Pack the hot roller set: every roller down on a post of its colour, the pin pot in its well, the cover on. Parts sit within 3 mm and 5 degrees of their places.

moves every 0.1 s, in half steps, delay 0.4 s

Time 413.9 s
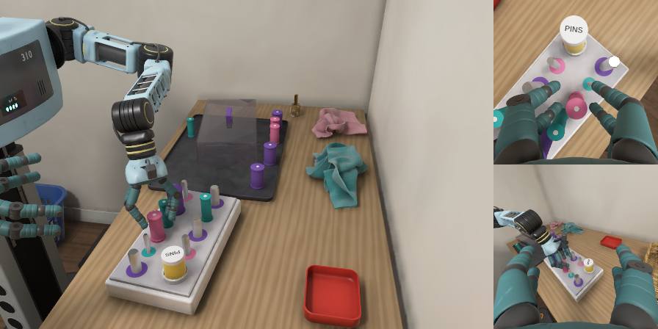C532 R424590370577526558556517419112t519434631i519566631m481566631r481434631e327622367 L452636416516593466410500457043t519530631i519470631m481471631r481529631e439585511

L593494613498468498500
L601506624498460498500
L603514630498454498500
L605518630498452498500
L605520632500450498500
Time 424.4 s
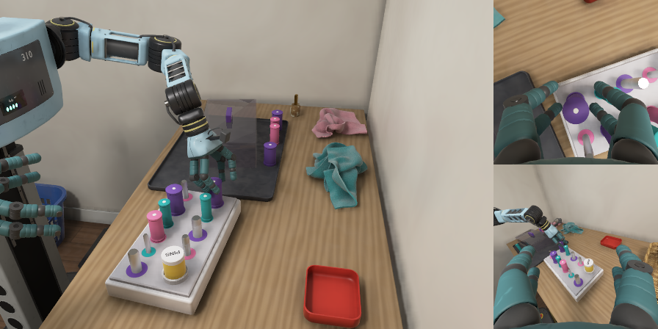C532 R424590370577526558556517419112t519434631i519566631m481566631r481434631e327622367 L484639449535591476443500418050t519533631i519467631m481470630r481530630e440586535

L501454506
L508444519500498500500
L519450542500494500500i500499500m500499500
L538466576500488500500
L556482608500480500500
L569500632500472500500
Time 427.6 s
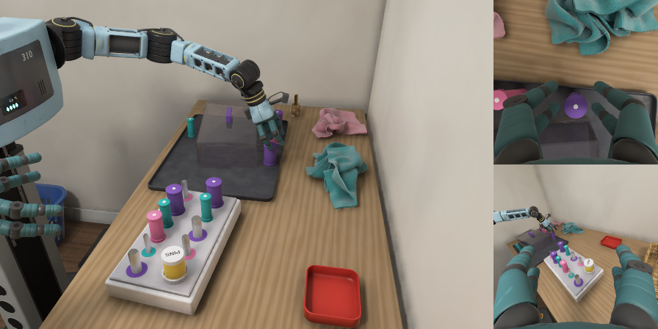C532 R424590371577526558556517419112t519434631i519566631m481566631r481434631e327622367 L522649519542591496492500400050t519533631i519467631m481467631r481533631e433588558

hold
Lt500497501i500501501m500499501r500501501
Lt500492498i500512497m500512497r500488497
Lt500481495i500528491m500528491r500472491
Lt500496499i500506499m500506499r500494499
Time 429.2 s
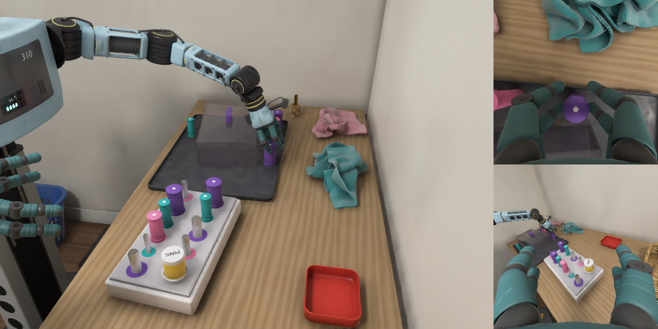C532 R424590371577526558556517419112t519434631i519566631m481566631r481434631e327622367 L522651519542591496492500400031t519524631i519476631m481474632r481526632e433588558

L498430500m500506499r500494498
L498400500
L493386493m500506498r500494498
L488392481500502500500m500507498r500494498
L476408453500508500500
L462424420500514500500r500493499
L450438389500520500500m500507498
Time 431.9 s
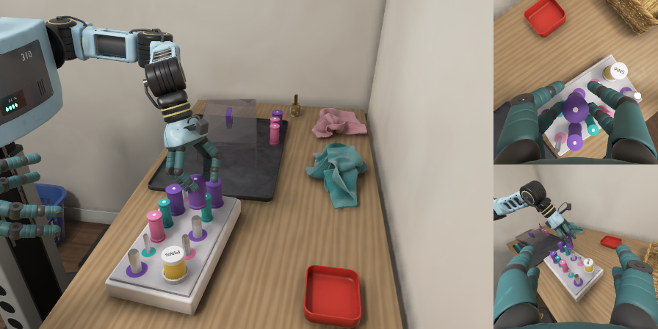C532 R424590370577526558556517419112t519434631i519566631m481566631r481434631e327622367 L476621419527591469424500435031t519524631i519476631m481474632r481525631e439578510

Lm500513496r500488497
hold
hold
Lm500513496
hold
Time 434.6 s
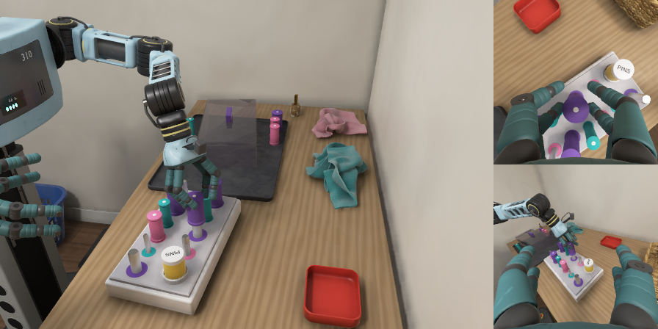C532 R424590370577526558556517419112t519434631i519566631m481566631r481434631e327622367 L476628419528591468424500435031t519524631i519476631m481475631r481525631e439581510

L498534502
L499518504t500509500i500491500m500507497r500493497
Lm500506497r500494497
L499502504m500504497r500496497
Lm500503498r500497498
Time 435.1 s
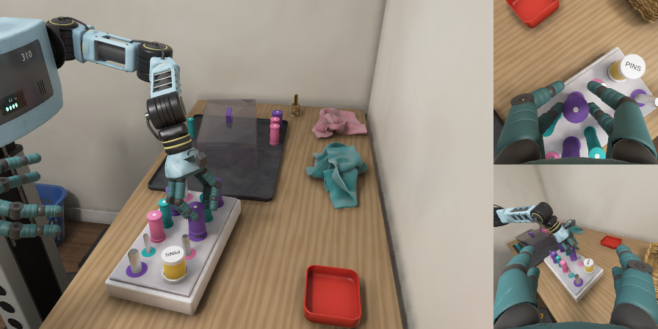C532 R424590370577526558556517419112t519434631i519566631m481566631r481434631e327622367 L476638419527591468424500435031t519524631i519476631m481475631r481525631e438585510

Lm500502499r500498499
L498498502m500500499r500499500
Lm500499500r500500501
Lm500498500r500501500
Lm500497501r500502500
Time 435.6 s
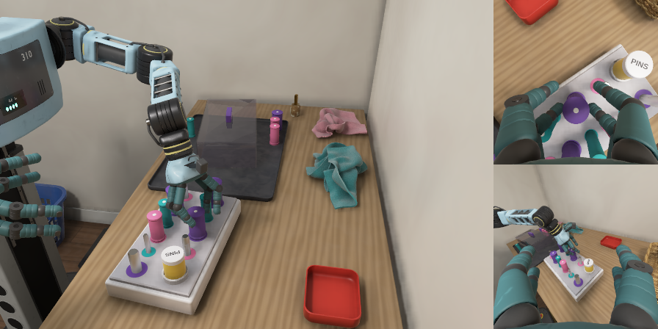C532 R424590370577526558556517419112t519434631i519566631m481566631r481434631e327622367 L476639419528591468424500435049t519533631i519468631m481474630r481526630e438586510

Lm500495501r500504500
Lm500495501r500505501
Lm500496501
hold
hold
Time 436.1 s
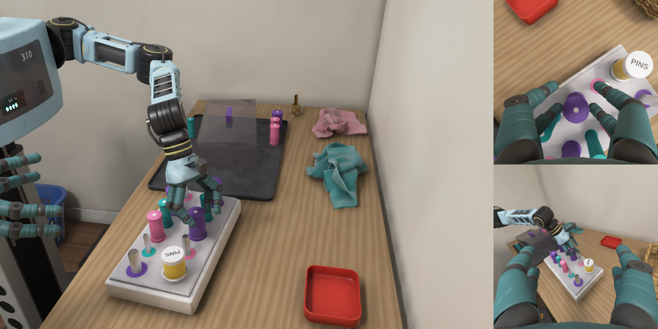C532 R424590370577526558556517419112t519434631i519566631m481566631r481434631e327622367 L476639419528591468424500435049t519533631i519467631m481470630r481529630e438586510

L498474502r500501500
L497450508
L493438527500498500500
L489444554500494500500t500495500i500505500m500505500r500495500
L486460593498488500500
L482476627498484498500t500495500i500505500m500505500r500495500
L477492652498478498500t500493498i500510498m500510498r500490498
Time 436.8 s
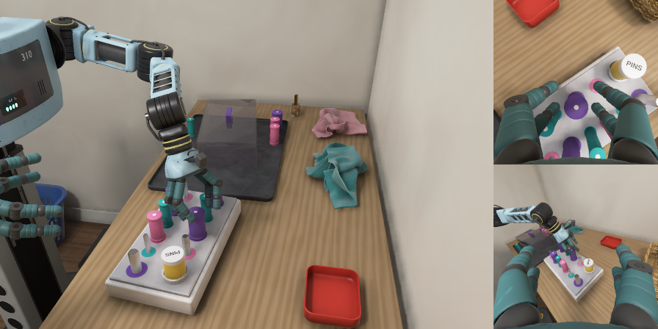C532 R424590370577526558556517419112t519434631i519566631m481566631r481434631e327622367 L475633420528591468424500435049t519533631i519467631m481467631r481533631e439583511

L474502663500474498500t500499500i500501500m500501500r500499500
L473508667500472500500
L473512667500470500500i500497501m500497501r500503501
L473514669500468500500
L471514669500464498500
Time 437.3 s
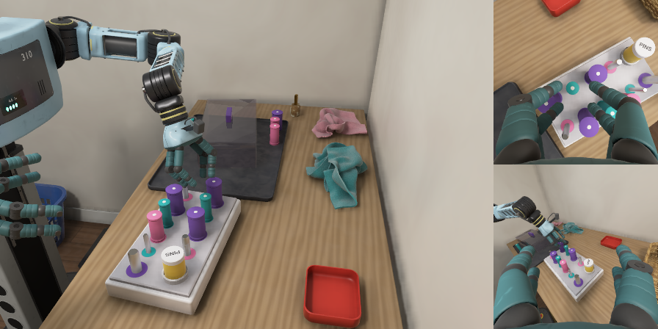C532 R424590371577526558556517419112t519434631i519566631m481566631r481434631e327622367 L472628445533589470433500426033t519525630i519476630m481476630r481524630e440582537

L473514669500464498500
L473514669500462498500
L475514668500462498500
L477514668500462498500
L479514668500462498500
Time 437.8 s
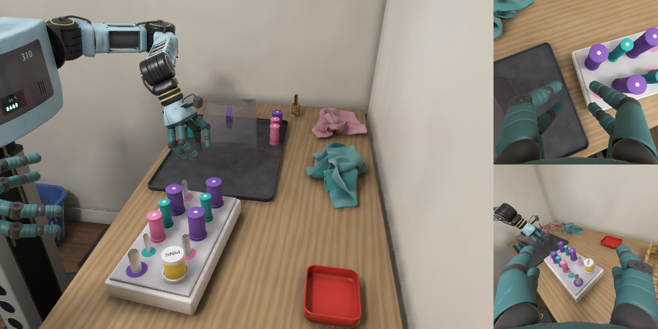C532 R424590371577526558556517419112t519434631i519566631m481566631r481434631e327622367 L466631480541588477452500412038t519527631i519473631m481473631r481527631e428582567

L479514670500464498500
L477514668502466498500
L475512668501468496500e351460545
L473514667501470496500
L468516661502472498500
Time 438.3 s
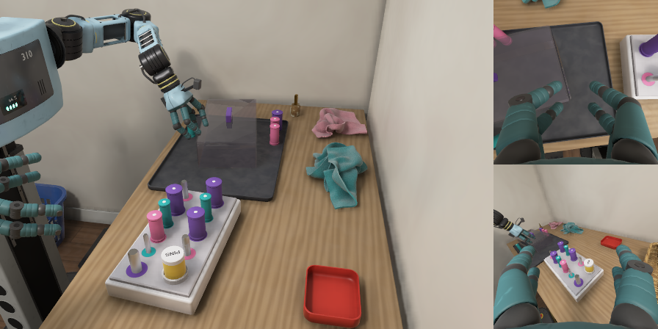C532 R424590371577526558556517419112t519434631i519566631m481566631r481434631e327622367 L462634516548587488477499403038t519527631i519473631m481473631r481527631e402577590

L464518648502476498500
L464520632502480498500e396468493
L471524603e424480491
L479526575500490500500
L489526542
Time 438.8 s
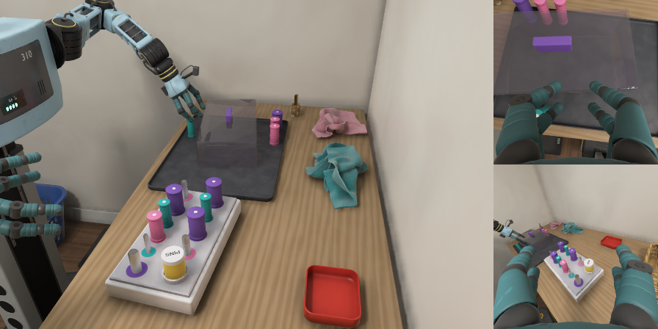C532 R424590371577526558556517419112t519434631i519566631m481566631r481434631e327622367 L457637550551586499498500400038t519527631i519473631m481473631r481527631e371568596

L494522519
L499516504
L500510500
hold
hold
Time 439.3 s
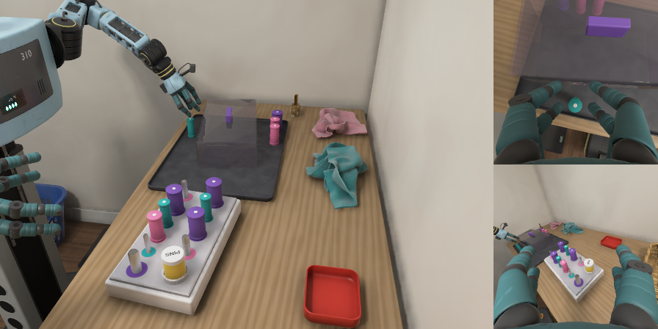C532 R424590371577526558556517419112t519434631i519566631m481566631r481434631e327622367 L453642566551586502505499400038t519527631i519473631m481473631r481527631e361565595

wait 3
L498500498
hold
L498500498
hold
hold
L498512498
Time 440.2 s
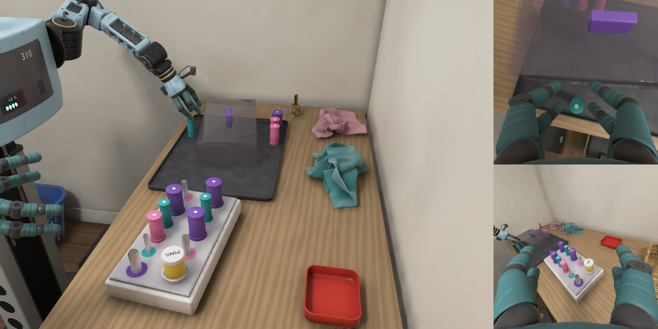C532 R424590371577526558556517419112t519434631i519566631m481566631r481434631e327622367 L453644566551586502505500400038t519527631i519473631m481473631r481527631e362565595

L498524498
L498532498
L498532498t500499500i500501500m500501500r500499500
L498526498t500494498i500509498m500509498r500491498
L498518500t500497500i500503500m500503500r500497500
Lt500493498i500510497m500511497r500490497
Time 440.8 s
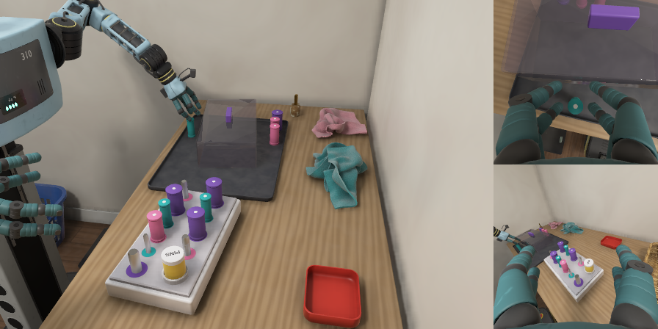C532 R424590371577526558556517419112t519434631i519566631m481566631r481434631e327622367 L453647565551586503506500400038t519527631i519473631m481473631r481527631e364566595

Lt500501501i500498501m500499501r500502501
Lr500502501
Lt500497501i500502501m500497501r500503501
Lm500499500
Lt500499500i500501500m500501500r500499500
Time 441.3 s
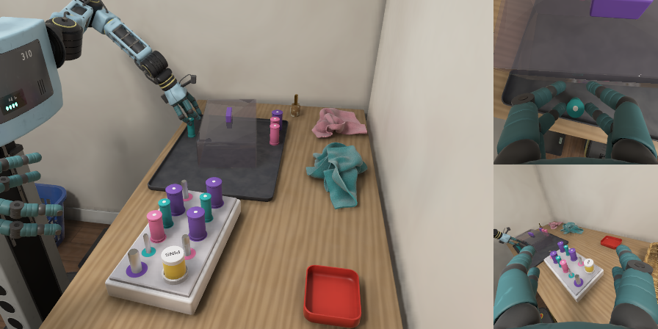C532 R424590371577526558556517419112t519434631i519566631m481566631r481434631e327622367 L453651565551586502505500400024t519521630i519480630m481480630r481521630e365567596

L498500500t500494498i500511497m500514497r500486497
Lt500499500i500501500m500504500r500496500
Lt500498500i500502500m500502500r500498500
Lt500493497i500510496m500513495r500487495
Lt500486494i500520491m500522490r500478490
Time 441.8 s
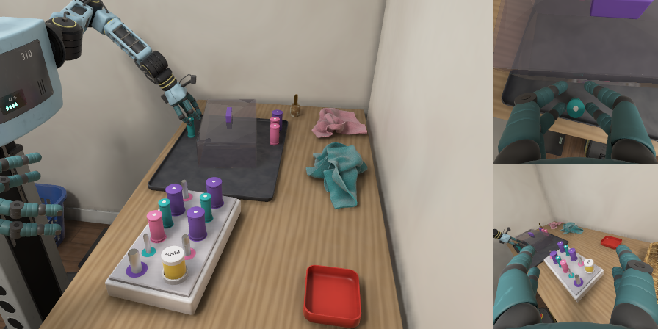C532 R424590371577526558556517419112t519434631i519566631m481566631r481434631e327622367 L453651565551586502505500400021t519519631i519482631m481480631r481521631e365567596

Lt500502501i500497501m500501500r500498500
L500500500i500490504
Lm500501501r500498501
hold
Lm500503500r500496500
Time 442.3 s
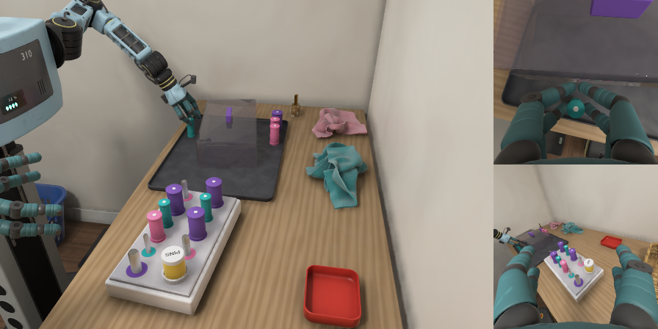C532 R424590371577526558556517419112t519434631i519566631m481566631r481434631e327622367 L453651565551586502505500400000t519509628i519495626m481482630r481519630e365567596

hold
Li500499500m500504499
L498486500r500496499
L500462500m500505499
L502428502
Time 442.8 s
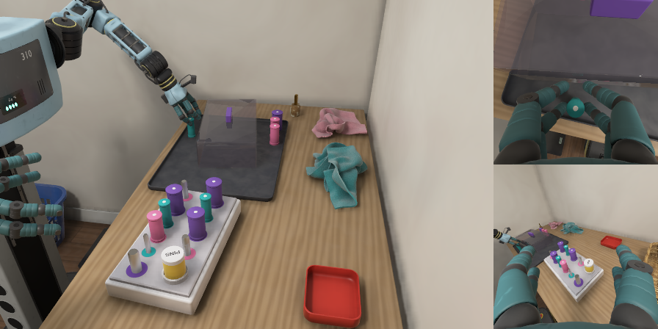C532 R424590371577526558556517419112t519434631i519566631m481566631r481434631e327622367 L453651565551586502505500400018t519517631i519483631m481480632r481519632e366567596

L507394505r500495499e461484491
L510372503m500505498e461488491
L515362494500504500500m500506498r500495498e475494493
L517368474500506500500r500494498e494502501
L520382449500510500500
L520402417500514498500m500506498r500494498
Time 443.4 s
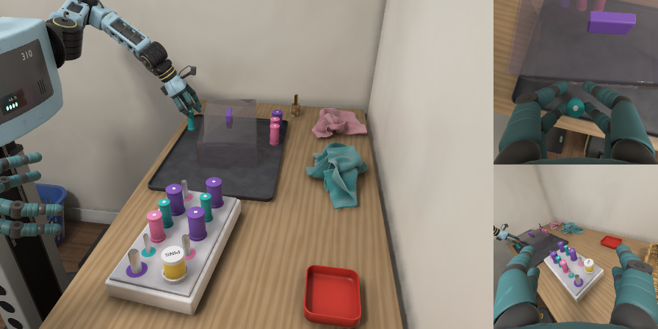C532 R424590371577526558556517419112t519434631i519566631m481566631r481434631e327622367 L454638566551586503506500400019t519517631i519482631m481481632r481519632e360564594

L522424388500520498500
L521448364500524498500m500507498r500493497
L517470351500528500500
L510486343500532500500
L504496342498534500500
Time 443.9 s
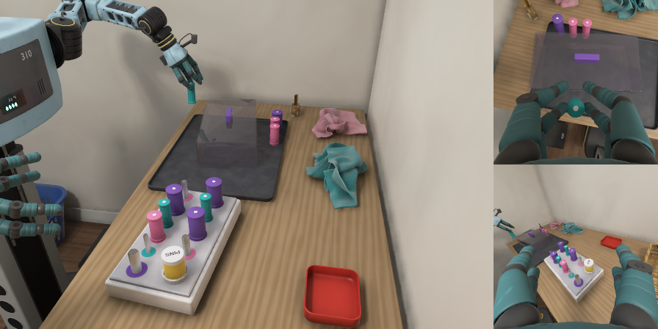C532 R424590371577526558556517419112t519434631i519566631m481566631r481434631e327622367 L457613556551586500499500400019t519517631i519482631m481481631r481519632e365565595

L498498341498536498500m500508498r500492498
L490500342498538500500
L482500341498540500500e638536430
L476500342498542500500
L472500342498544498500
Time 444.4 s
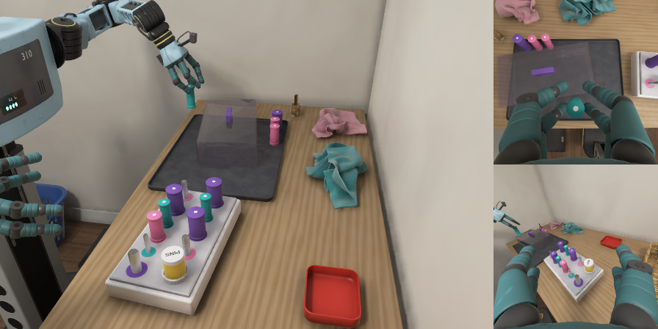C532 R424590371577526558556517418112t519434631i519566631m481566631r481434631e327622367 L460608524550586489478501402019t519517631i519482631m481481631r481519631e395571593

L470502345500546498500m500509497r500491497
L468502345500548498500
L470502343498548500500
L474500344498548500500e571508380
L478500344498548500500r500490497
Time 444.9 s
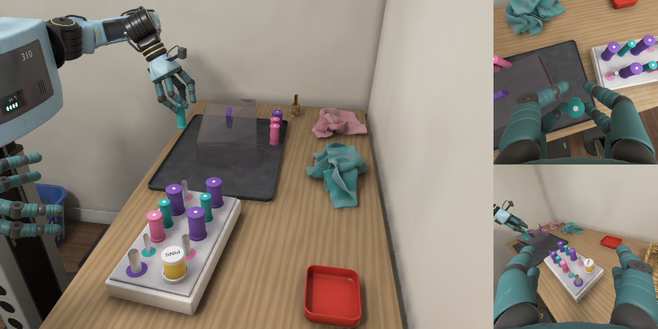C532 R424590371577526558556517418112t519434631i519566631m481566631r481434631e327622367 L457608490544586475450500413019t519517631i519482631m481481631r481519631e422579575

L482500345498546498500m500509497
L484502345498544498500
L488504344498540498500m500510497
L492506344498538500500
L495512347498534500500r500489497
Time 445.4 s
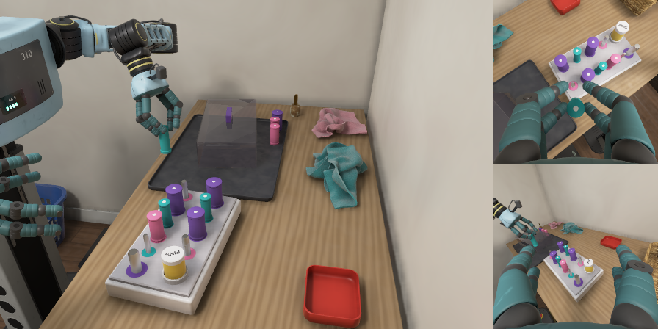C532 R424590371577526558556517418112t519434631i519566631m481566631r481434631e327622368 L451608456533586461424500436019t519517631i519482631m481481631r481519631e438581548

L496522355496530501500
L496536373496524499500
L497550400496516499500
L500556434498510498500
L502556466m500511496
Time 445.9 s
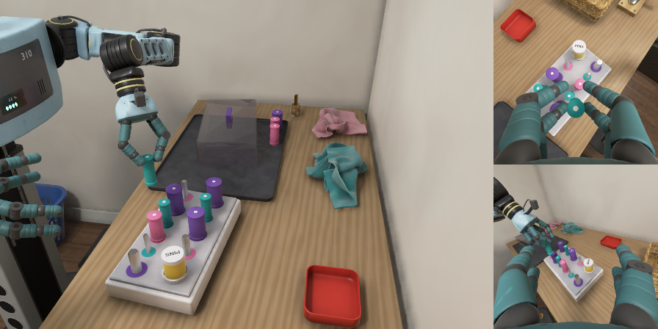C532 R424590370577526558556517419112t519434631i519566631m481566631r481434631e327622368 L449610422520587454409500460019t519517631i519482631m481481631r481519631e441580519

L503548490498502498500r500488496
L504534501
L502522504
L501512504
L501506504m500511496
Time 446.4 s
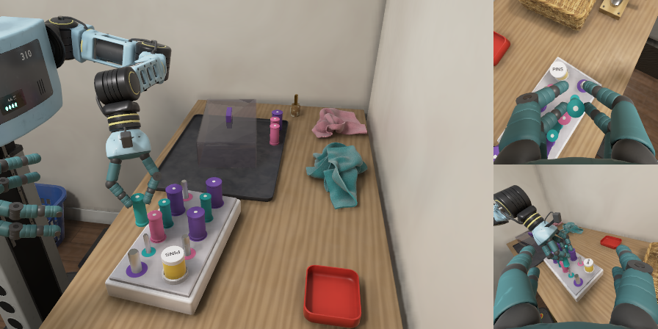C532 R424590370577526558556517419112t519434631i519566631m481566631r481434631e327622368 L448621404515586452405500469019t519517631i519482631m481481631r481519631e437584507

hold
hold
Lm500512496r500487496
hold
hold
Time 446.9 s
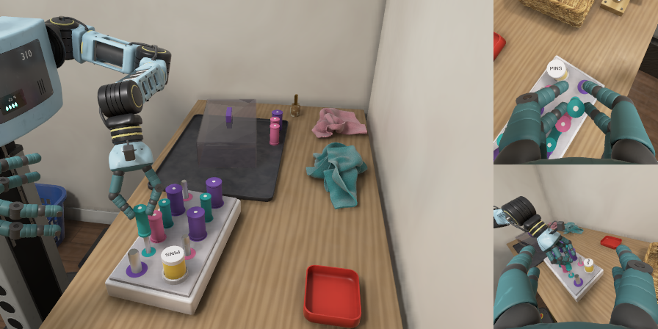C532 R424590370577526558556517419112t519434631i519566631m481566631r481434631e327622368 L448625404516586451405500469019t519517631i519482631m481482631r481519631e437586507

Lr500487495
hold
L499498504
Lr500487495
hold
Lm500513496r500486495
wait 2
L498500502
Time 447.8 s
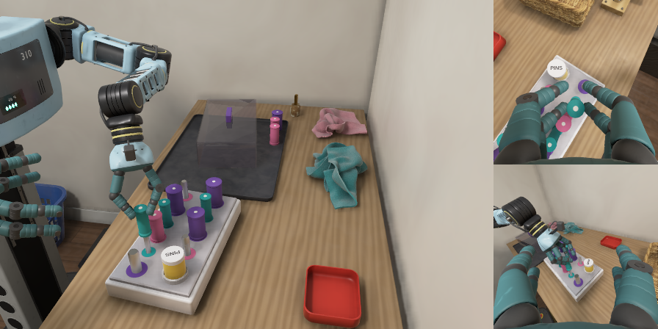C532 R424590370577526558556517419112t519434631i519566631m481566631r481434631e327622368 L449625404516586451405500469019t519517631i519482631m481481631r481518631e437586507

L499502504
L499506504m500514495
L499510504
L498512502
L498512502
L496510502
hold
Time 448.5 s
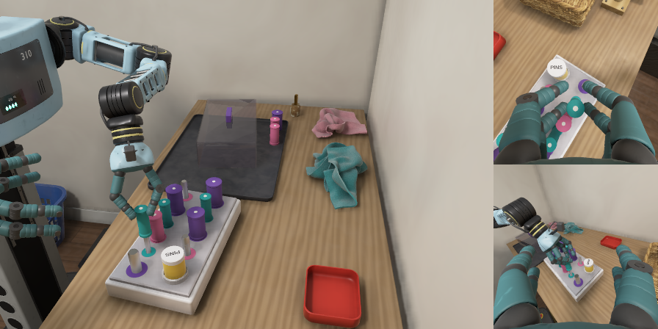C532 R424590370577526558556517419112t519434631i519566631m481566631r481434631e327622368 L449626405516586451405500469019t519517631i519482631m481481631r481518631e437586508

Lr500485495
Lm500515495
hold
hold
L500518502
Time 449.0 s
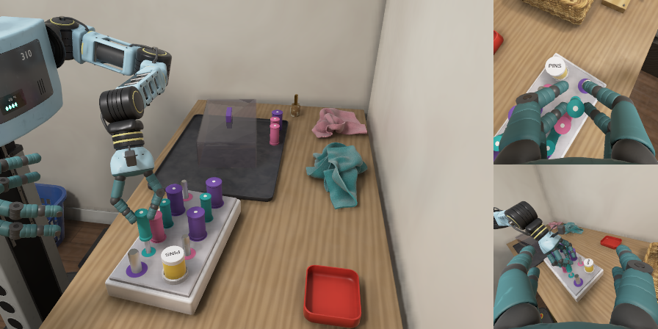C532 R424590370577526558556517419112t519434631i519566631m481566631r481434631e327622368 L448628405516586451405500469019t519517631i519482631m481481631r481518631e437587508

L500536502
L498552502m500515494
L498550502r500485494
L498540502
L498526502t500506500i500494500m500509495r500491495
Lt500509500i500491500m500505496r500495496
Lm500504496r500496496
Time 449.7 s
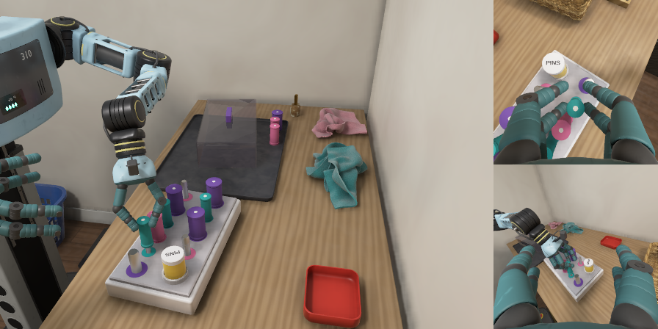C532 R424590370577526558556517419112t519434631i519566631m481566631r481434631e327622368 L449635404516586451405500469019t519517631i519482631m481482631r481518631e436590508

Lm500503498r500497498
Lm500501499r500499499
Lm500500499r500500499
Lm500499500r500501500
Lm500498501r500502500
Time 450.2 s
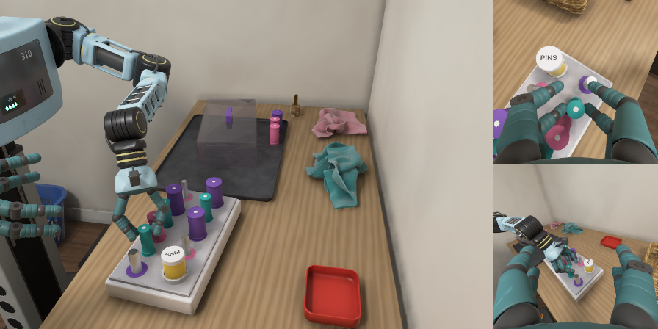C532 R424590370577526558556517419112t519434631i519566631m481566631r481434631e327622368 L448639404516586451405500469036t519526631i519474631m481481629r481519629e436592508

Lm500497501r500503501
Lm500495502r500504502
Lr500505502
Lm500496501
hold
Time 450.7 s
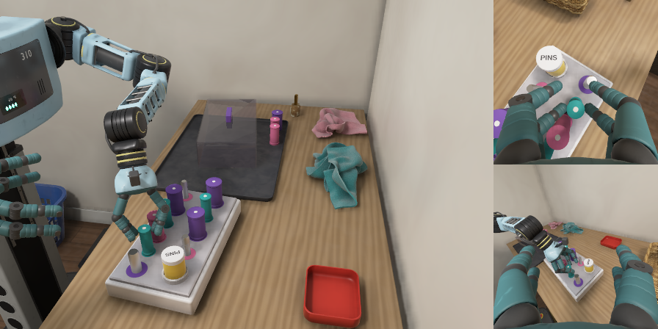C532 R424590370577526558556517419112t519434631i519566631m481566631r481434631e327622368 L448639404516586451405500469037t519526631i519473631m481479629r481522629e436592508

L499486504
L501462504
L504438514500498500500
L510426529498496500500
L523430556500490500500t500507500i500493500m500493500r500507500
L539446586500484500500
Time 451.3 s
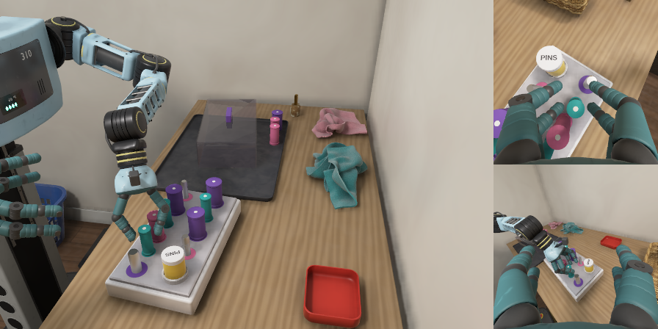C532 R424590370577526558556517419112t519434631i519566631m481566631r481434631e327622368 L449638405516586451405500469037t519526631i519473631m481474631r481526631e436591508

L553464612500478500500r500506500
L559482632500472500500
L565496643500466500500
L565506647500460500500
L567512647502456500500
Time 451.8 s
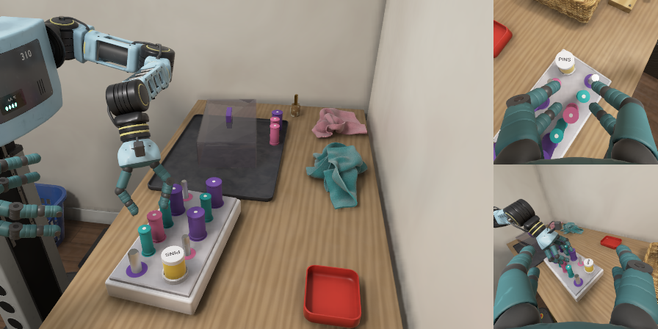C532 R424590370577526558556517419112t519434631i519566631m481566631r481434631e327622368 L453625414519586452407500463047t519532631i519468631m481469631r481531631e440586519

L567514647502454502500
L567514649502452502500
L567514649500452500500
L566516651500450500500
L565516649502448500500
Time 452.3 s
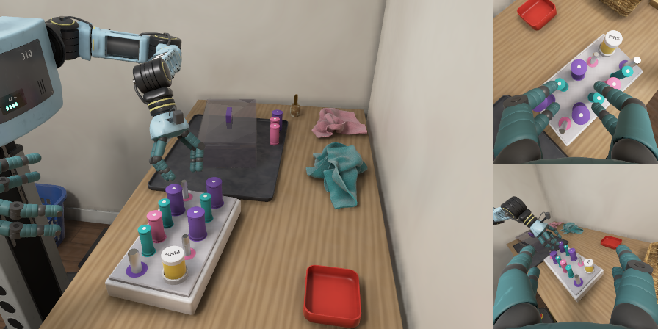C532 R424590371577526558556517419112t519434631i519566631m481566631r481434631e327622368 L466624441530585457418500442050t519533631i519467631m481467631r481533631e439586540

L567514649502446500500
L565514647502444500500
L565514649502444500500
L563514649502444500500
L563514649502446500500
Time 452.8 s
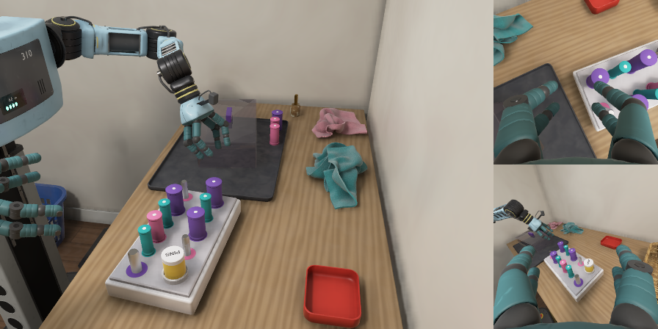C532 R424590371577526558556517419112t519434631i519566631m481566631r481434631e327622368 L482627475544586472447499415050t519533631i519467631m481467631r481533631e430585564

L563512647500446500500
L563512647500448500500
L563514647502448500500
L563514647502450498500
L563512647502452498500
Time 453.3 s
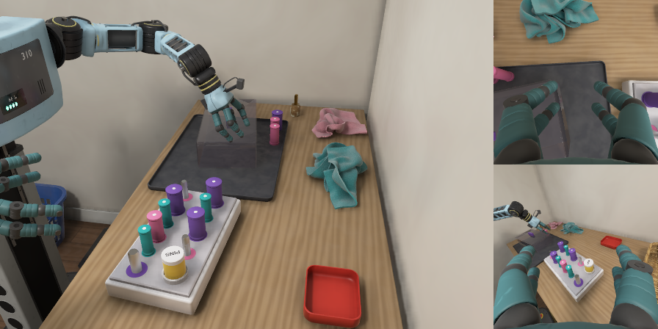C532 R424590371577526558556517419112t519434631i519566631m481566631r481434631e327622368 L497630507551586492484500401050t519533631i519467631m481467631r481533631e422584574

L563512645502454498500
L561514645502456500500
L561516643502460500500
L560516642500462500500
L557516632500468498500
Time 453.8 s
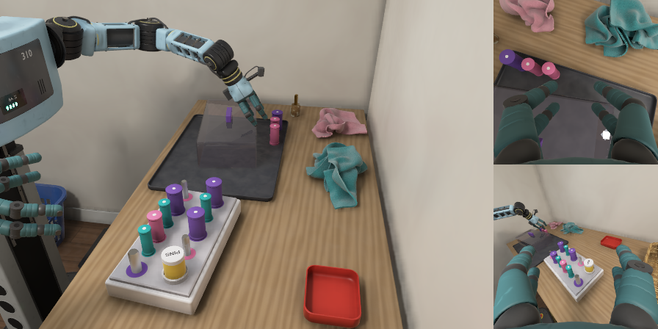C532 R424590371577526558556517419112t519434631i519566631m481566631r481434631e327622368 L511633539550586510521500402050t519533631i519467631m481467631r481533631e420584577

L551518618502474498500
L540522596502480498500
L529524569502486498500
L517524542
L508520519
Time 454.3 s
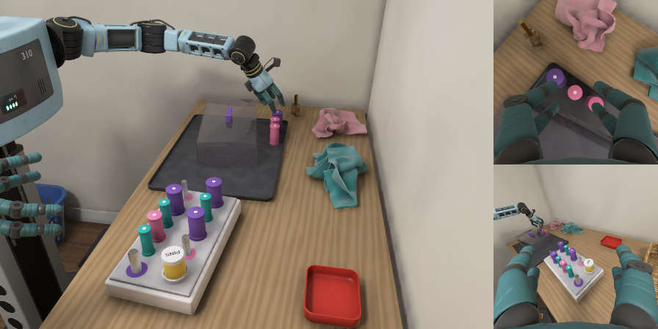C532 R424590371577526558556517419112t519434631i519566631m481566631r481434631e327622368 L524637569545586523548499412050t519533631i519467631m481467631r481533631e425585571

L503516506
L500512500
L498508498
hold
L498500498
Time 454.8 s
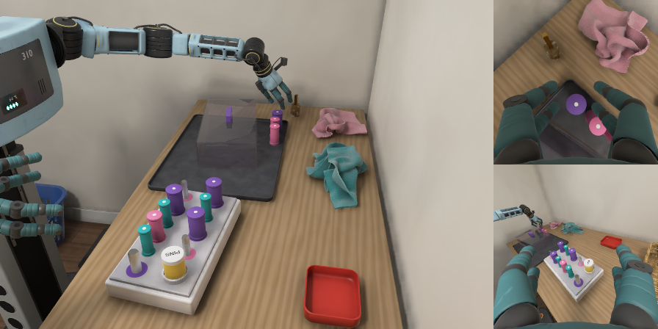C532 R424590371577526558556517419112t519434631i519566631m481566631r481434631e327622368 L529642582543586527554499416050t519533631i519467631m481467631r481533631e429586565

hold
hold
hold
hold
L498498498
L498498496
